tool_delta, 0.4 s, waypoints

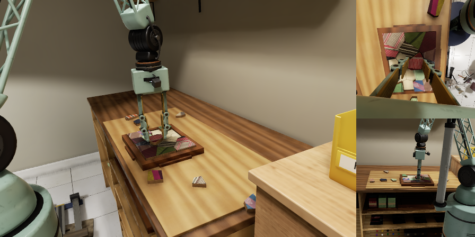R -109 355 860, 0 100 0, -97 0 -25, 50. Base. Camera 1230, -2 33 94, 100 7 0

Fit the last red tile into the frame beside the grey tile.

R501501511500500500491 B500500500
